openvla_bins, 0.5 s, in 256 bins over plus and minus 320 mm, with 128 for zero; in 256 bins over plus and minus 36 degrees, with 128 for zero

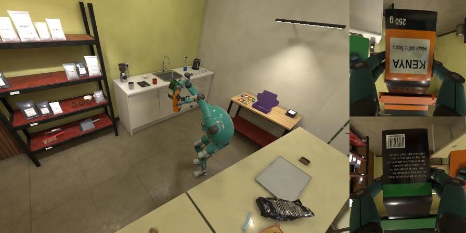R -17 -286 1604, -67 72 -18, 67 48 -56, 76, tips 0 -49 145, 12 45 147, -12 45 147. L 31 -137 1421, -85 14 50, -37 53 -77, 77, tips 0 50 145, 12 -45 147, -12 -45 146. Base. Camera 1227, 8 -80 -59

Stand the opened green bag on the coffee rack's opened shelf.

128 128 128 128 128 128 125 128 128 128 128 128 128 128 128 128 128 128 128 128 128 128 127 128 128 128 128 128 128 128 128 128 160 135 134
